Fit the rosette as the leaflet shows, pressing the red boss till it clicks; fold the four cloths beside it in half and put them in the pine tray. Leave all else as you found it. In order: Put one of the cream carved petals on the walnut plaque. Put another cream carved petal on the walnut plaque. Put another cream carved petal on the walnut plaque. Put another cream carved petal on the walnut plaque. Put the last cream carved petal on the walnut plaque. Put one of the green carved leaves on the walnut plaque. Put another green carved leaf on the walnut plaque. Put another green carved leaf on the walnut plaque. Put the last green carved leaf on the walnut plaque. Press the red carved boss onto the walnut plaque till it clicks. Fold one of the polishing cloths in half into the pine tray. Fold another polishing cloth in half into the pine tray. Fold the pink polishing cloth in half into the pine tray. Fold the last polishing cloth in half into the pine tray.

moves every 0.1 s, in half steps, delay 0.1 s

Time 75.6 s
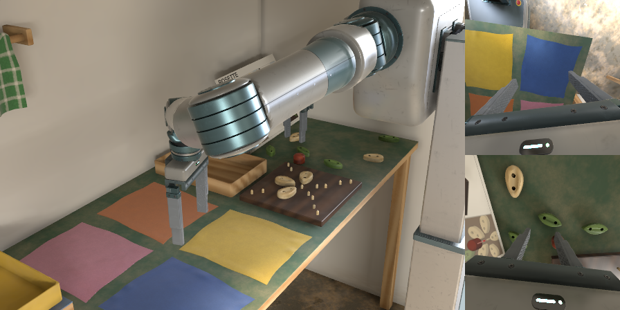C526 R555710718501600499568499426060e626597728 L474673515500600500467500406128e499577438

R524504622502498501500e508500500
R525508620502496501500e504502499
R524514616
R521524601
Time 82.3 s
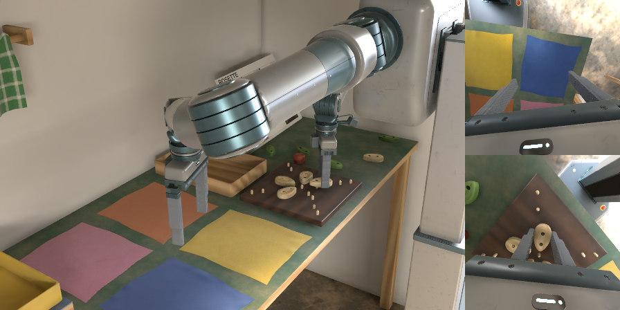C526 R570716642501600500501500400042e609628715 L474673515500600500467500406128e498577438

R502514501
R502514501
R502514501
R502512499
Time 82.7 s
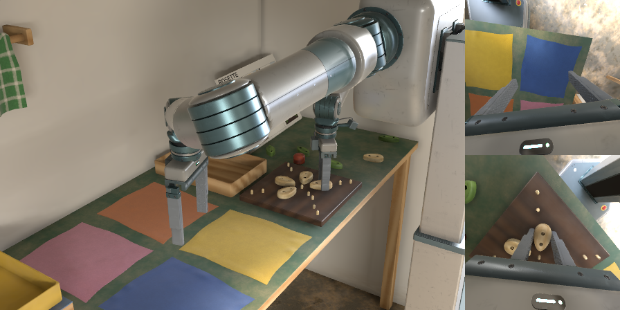C526 R570719642501600500501500400042e609629714 L474673515500600500467500406128e498577438

hold
hold
R502502499
R502500499499500502512
hold
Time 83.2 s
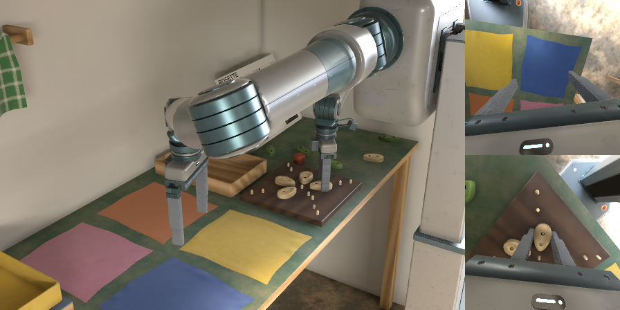C526 R570719642501600500501500400042e609629714 L474673515500600500467500406128e498577438

hold
R502498501
R502496501
R502488501
R502476501
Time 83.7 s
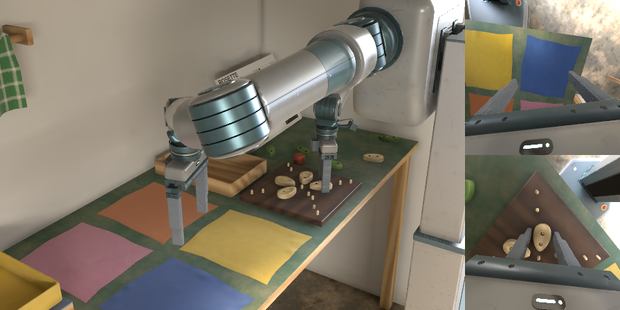C526 R570719642500600500501500400054e610629714 L474673515500600500467500406128e498577438

R502454501
R502440501
R504450501
hold
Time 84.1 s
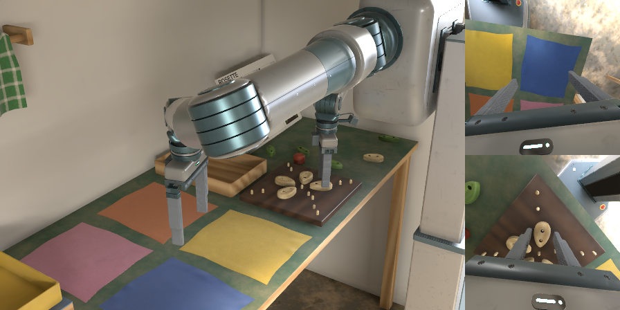C526 R570713642500600500501500400054e609627715 L474673515500600500467500406128e498577438

R504492501
hold
hold
hold
R503500505 B499502500
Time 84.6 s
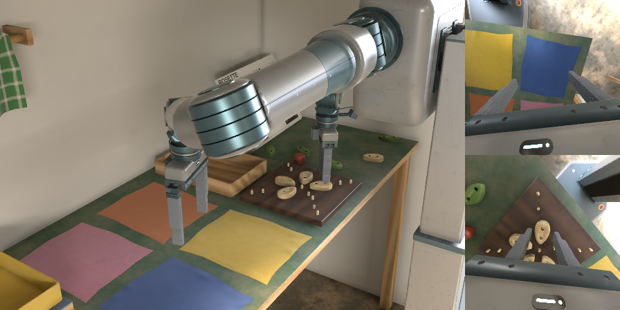C526 R570709642500600500501500400054e609626716 L474673515500600500467500406128e498577438

R505498512 B498505500
R506498516 B497507500
R507498520 B497509500
R508498525 B496511500
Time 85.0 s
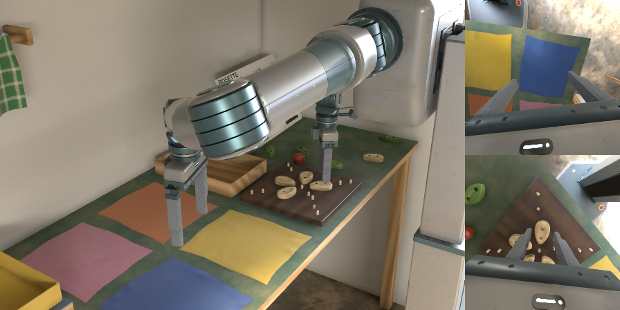C526 R570709642500600500501500400054e610625715 L474673513500600500467500406128e498577437

R510500532 B495513500
R510500534e523474516 B495514500
R511500536 B495515500
R511498538 B495515500
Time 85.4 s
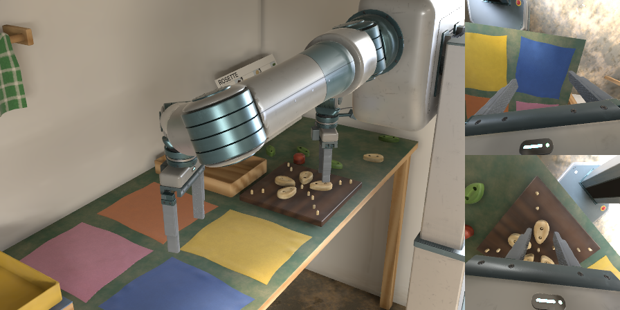C526 R570710641500600500501500400054e613622712 L472673507500600500467500406128e497577431

R513498538 B494515500
R513498536 B494515500
R514500535 B495514500
R512500532 B496512500
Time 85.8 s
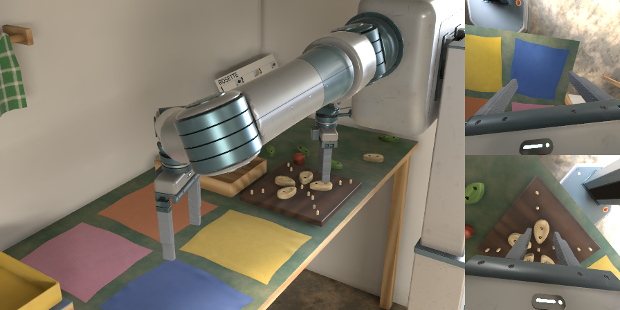C526 R570709641500600500501500400054e617617708 L470673501500600500467500406128e495577425

R509500529 B496511500
R508500527 B496509500
R508498518 B497507500
R507498514 B498504500
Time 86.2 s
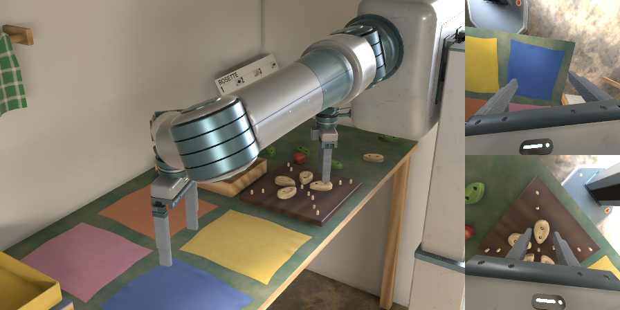C526 R570710642500600500501500400054e620615705 L469673497500600500467500406128e494578420

hold
hold
hold
hold
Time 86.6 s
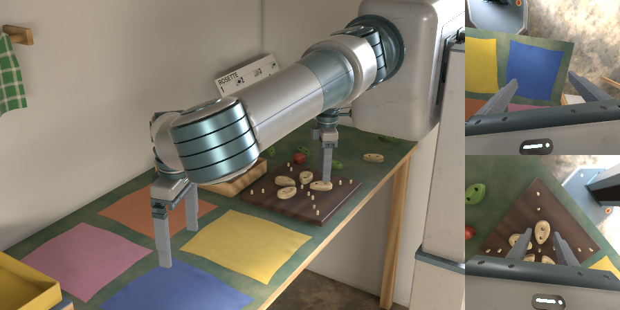C526 R570709642500600500501500400054e621614704 L469673496500600500467500406128e494578419

hold
hold
R517498515500502500500
R533498533500504500503
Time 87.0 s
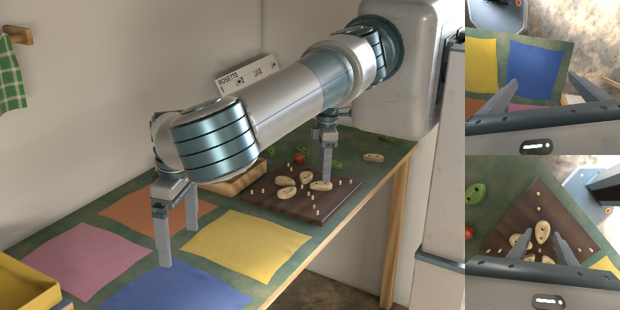C526 R570709642500600500501500400054e621614704 L469673496500600500467500406128e494578419

R557496558500508500500
R574496575500512500500
R585496586500514500500
R589496589500514500503
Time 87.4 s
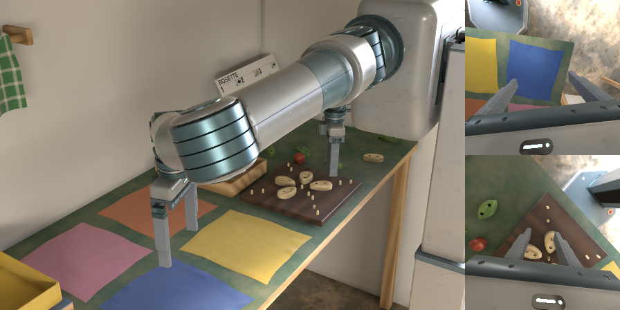C526 R579709652500600500496500400057e633609706 L469673496500600500467500406128e494577419

R588496591500514500500
R588498591500512500500e611438485
R586502590502512501500e602438483
R586506590502512501500
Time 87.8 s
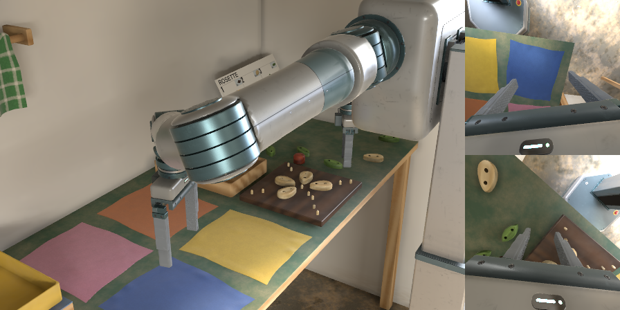C526 R594709667500600499489499401060e654599705 L469673496500600500467500406128e494578419

R586506590502512501500
R588506591500512500500
R589506589500512500500
R587508589500512500500
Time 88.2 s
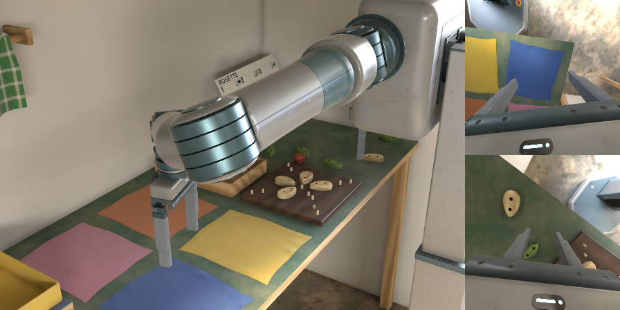C526 R606710681500600500483500402060e670589701 L469673496500600500467500406128e493577419

R583514586502510501500
R578522582502510501500
R563532566
R546538547
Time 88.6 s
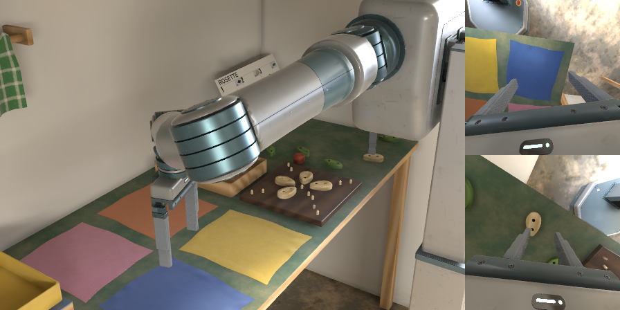C526 R622713697500600500476500403060e680584696 L469673496500600500467500406128e493577419

R525544523500502500500
R510544509
R501542502
R502536501
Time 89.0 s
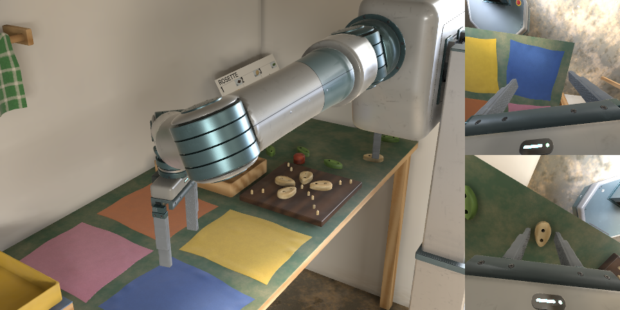C526 R626721702500600499474499403060e679585696 L469673496500600500467500406128e493577419

R501524498
hold
hold
R502498499
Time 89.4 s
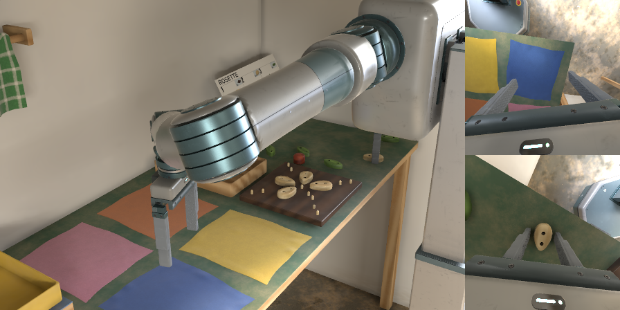C526 R626725702500600500474500403060e676588698 L469672496500600500467500406128e493577419

hold
R502498499500500500460
R501498498500500500460
R501498498500500500460
R500498500500500500490
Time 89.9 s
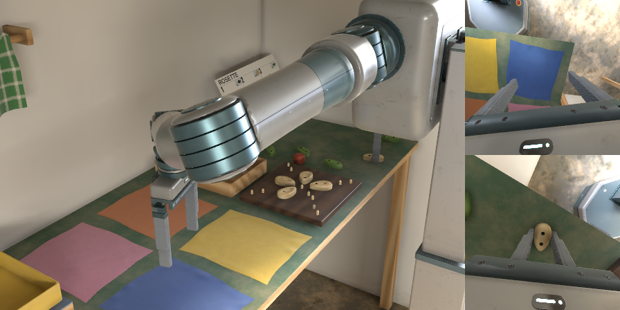C526 R626725702500600500474500403042e676588698 L469673496500600500467500406128e493577419

R500498500500500500490
R500498500500500500490
hold
hold
hold
R502500499
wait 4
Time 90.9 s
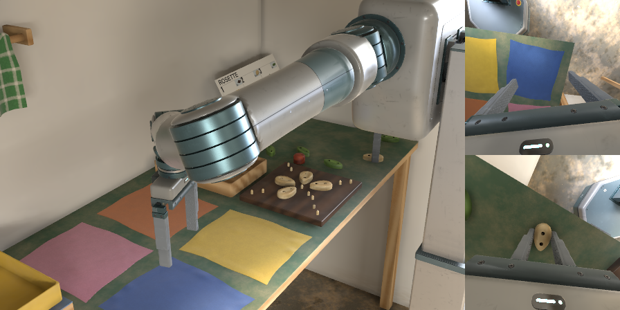C526 R626725702500600500474500403042e676588698 L469673496500600500467500406128e493577419

hold
R501500496
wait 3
R501478498
R499458496
R483432479502508501500
R465422458502516501500
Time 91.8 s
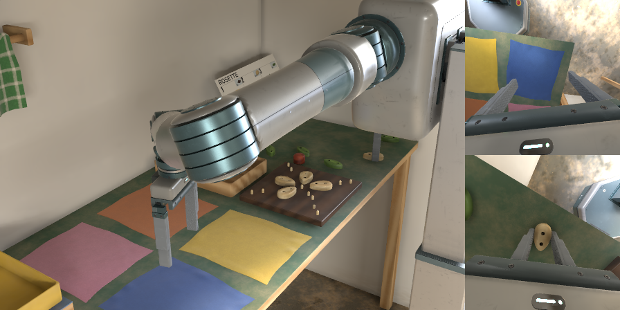C526 R626722702500600500474500403042e678587697 L469673496500600500467500406128e493577419

R448426437500524500500
R438440428500530500500
R430464420498534499500
R421482413500536500500
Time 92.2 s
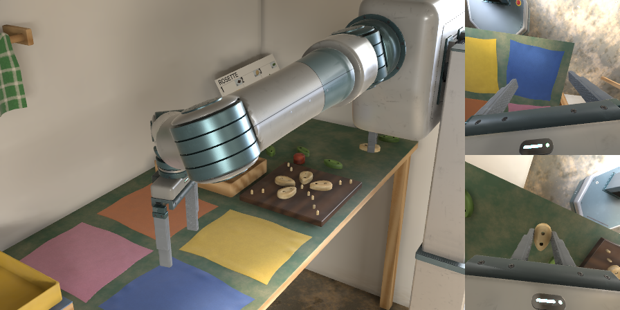C526 R619710693500600501463500407042e680584696 L469672496500600500467500406128e493577419

R420494409499536502500e430540531
R419496407499536502500
R421494407499538502500
R421496405498538499500
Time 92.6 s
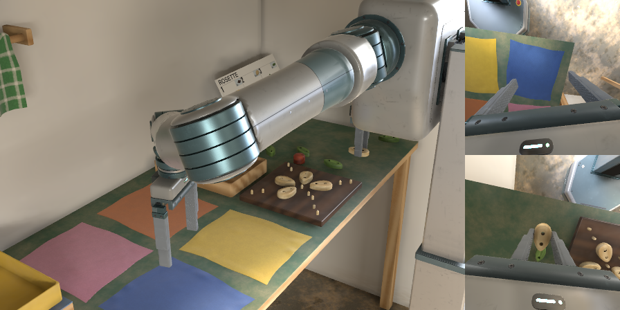C526 R605708679500600501444500417042e670590701 L469673496500600500467500406128e493578419

R421498407498536499500
R421500407498534501500
R420502409499534502500
R421502407499534502500e384570503
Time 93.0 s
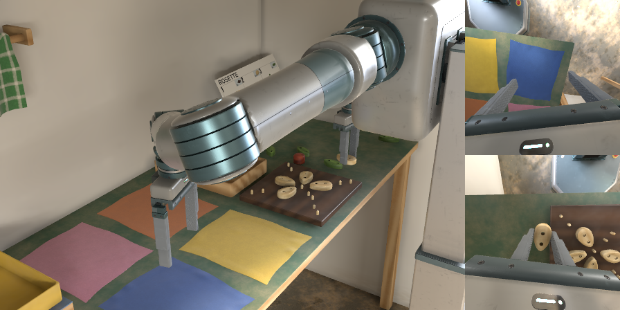C526 R592707663500600500428500431042e654600705 L469673496500600500467500406128e494578419

R421504407500532500500
R420504409500532500500
R421504407500532500500
R421506407499532502500e380576469
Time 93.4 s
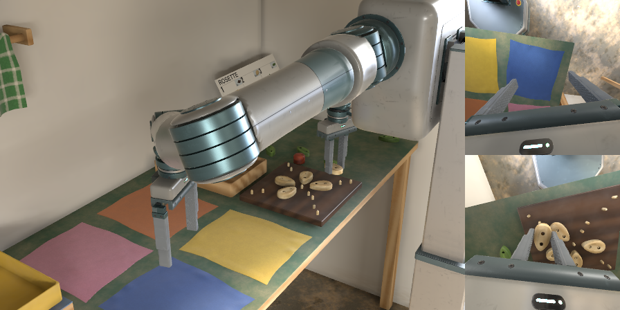C526 R578708647500600500416500446042e634612704 L469673496500600500467500406128e493577419

R422510410499530502500e381570463
R427518415499528502500
R441526431499522502500
R458530448499514502500
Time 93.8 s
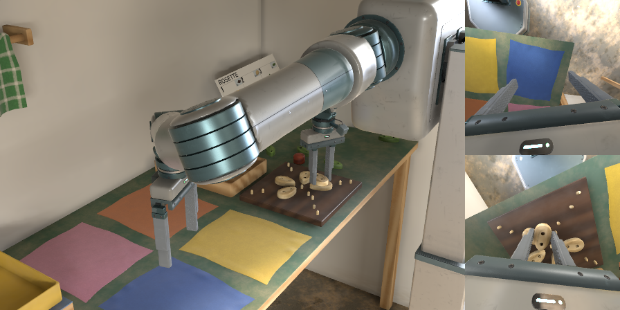C526 R564710632500600500407500462042e614625699 L469673496500600500467500406128e494578419

R476522471
R491512487
hold
R502500501500502500500
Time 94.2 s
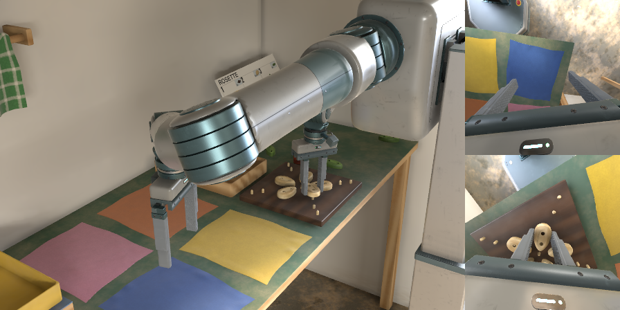C526 R558714625499600500405500468042e607631694 L469673496500600500467500406128e494577419

hold
hold
hold
hold
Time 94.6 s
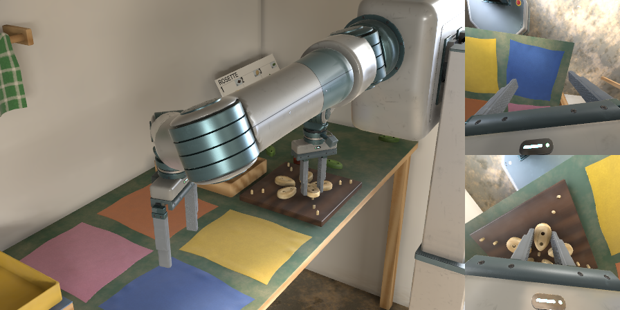C526 R558714625500600500405500469042e607632693 L469673496500600500467500406128e494577419

hold
R503498503
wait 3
R504500501
R503502503
R503504503
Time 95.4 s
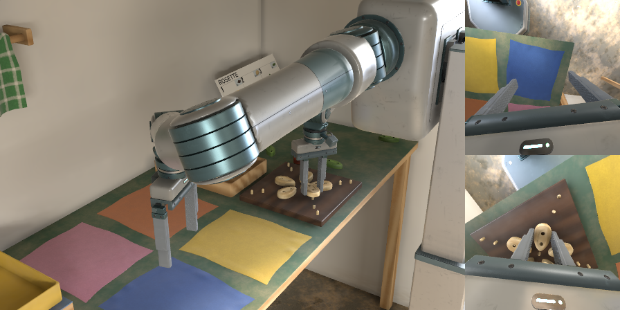C526 R558714625500600500405500469042e607632694 L469673496500600500467500406128e494577419

R502506501
R502508501
R502510499
R502512501
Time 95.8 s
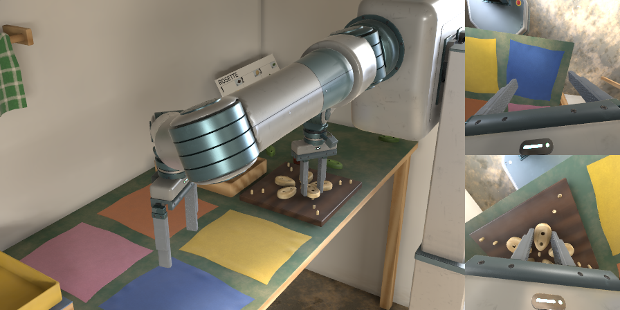C526 R558715626500600500405500469042e607632693 L469673496500600500467500406128e494577419

R502512499
R502514501
R502514501
R502512501
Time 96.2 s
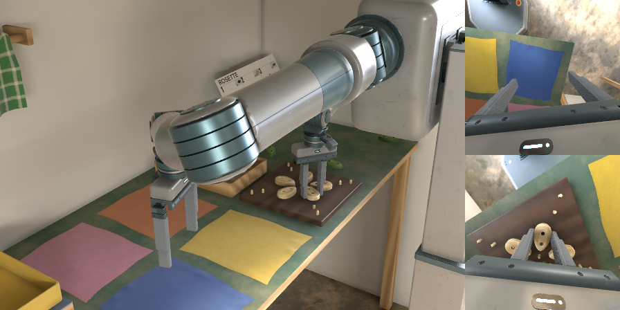C526 R559718625500600500405500469042e607633693 L469673496500600500467500406128e494577419

R502510501
hold
hold
hold
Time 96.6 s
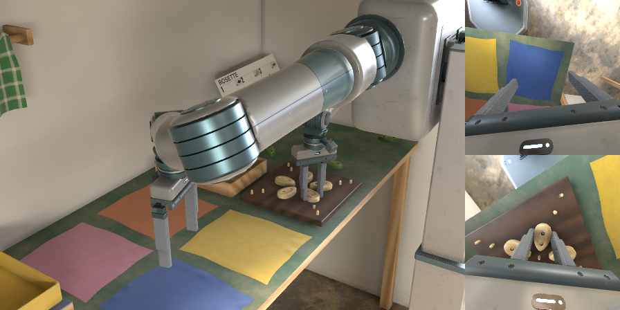C526 R558719626500600500405500469042e608634692 L469673496500600500467500406128e494577419

R502502501
R502500501500500500510
hold
hold
hold
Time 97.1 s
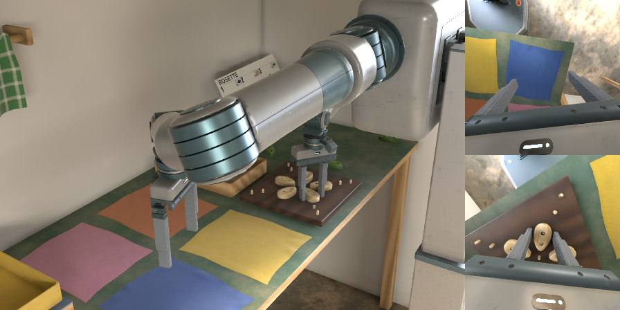C526 R558719626500600500405500469052e608634692 L469673496500600500467500406128e493578419

R504496499
R504488499
R504476501e494486509
R502454501e490476514
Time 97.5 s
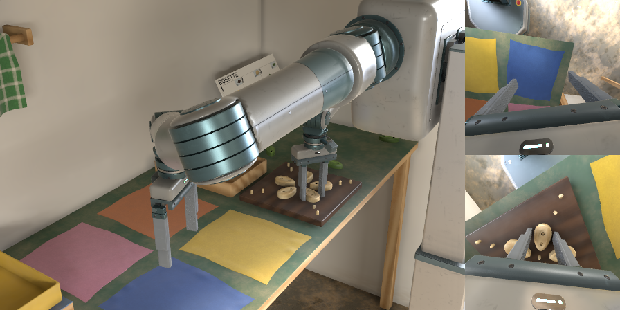C526 R559718625500600500405500469052e608634692 L469673496500600500467500406128e494577419

R502440501
R502450501
R502472501
hold
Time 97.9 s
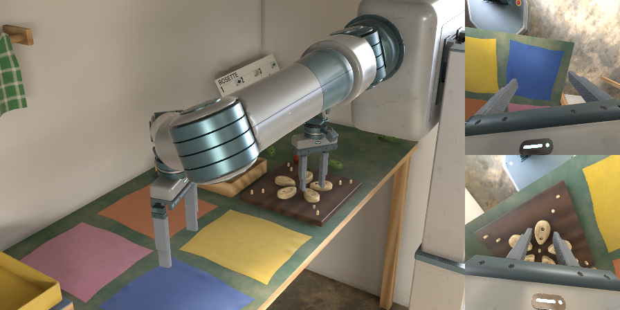C526 R558710625500600500405500469052e606630695 L469673496500600500467500406128e494577419

hold
hold
R497498520500502500500
R491496543500504500500
R484496577500506500500
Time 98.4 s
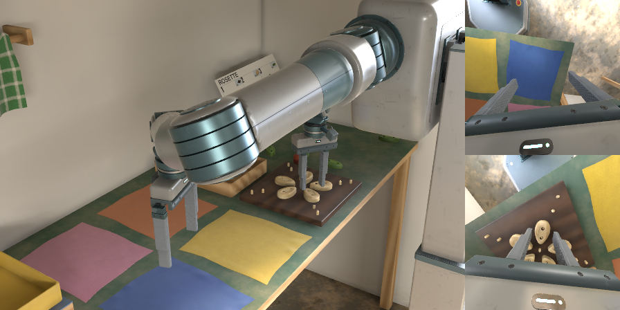C526 R558710625500600500405500469052e606629695 L469673496500600500467500406128e494577419

R479494598500508500500
R475494613500510500500e541446533
R472494617499512502497e538446530
R471494619499512502500
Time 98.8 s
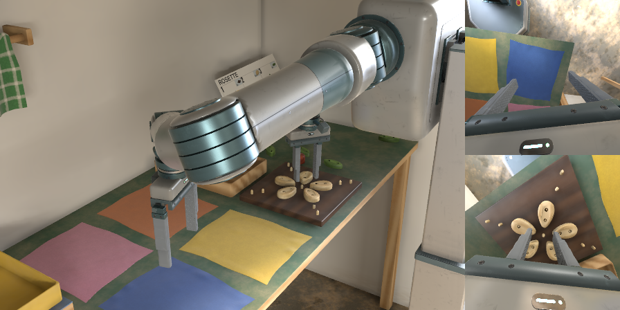C526 R555709640500600500404500473052e612622700 L469673496500600500467500406128e494577419

R471494619499512502500
R471494619500510500500
R471498619500510500500
R471500619502510501500
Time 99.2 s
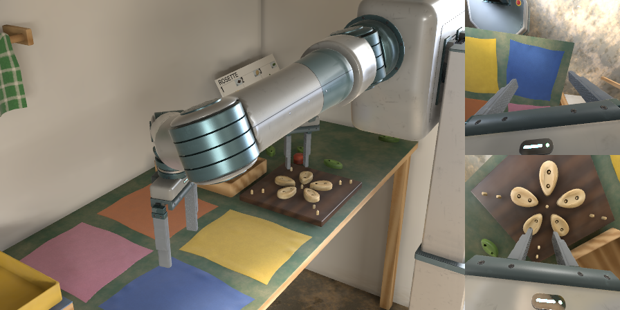C526 R549708661500600500402500480049e618615704 L469673496500600500467500406128e494578419

R473504619502510501500
R473504619502510501500e498482506
R472504617500508500500e490482506
R472504617500508500500e484484504
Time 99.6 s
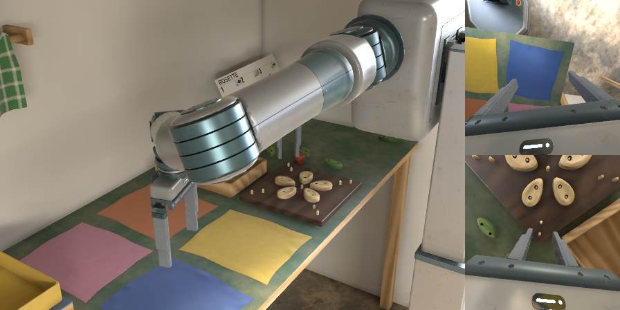C526 R544709681500600500401500485049e620611705 L469673496500600500467500406128e494578419

R472506617502508501500
R472504617502510501500
R472506617502510501500
R473512613501510502500
